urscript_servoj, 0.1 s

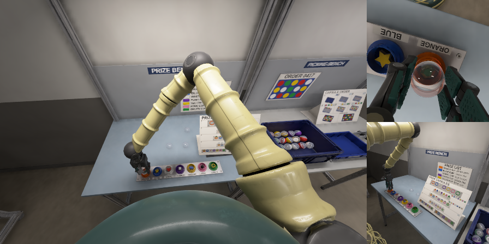R joints 106 -6 47 111 91 44 -66, 494 178 61, 0 -1 -100, 8 100 -1, 44. Torso joints 837. Base. Camera 130 -13 827, 69 -12 -71, -17 -99 0
servoj([1.8461, -0.0977, 0.8241, 1.9364, 1.5954, 0.7661, -1.1490])
rq_move(156)
set_torso([0.837])
set_base([0.000, 0.000, 0.0000])

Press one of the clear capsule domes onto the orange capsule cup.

servoj([1.8443, -0.1006, 0.8233, 1.9353, 1.5939, 0.7659, -1.1461])
rq_move(162)
set_base([0.000, 0.000, 0.0003])
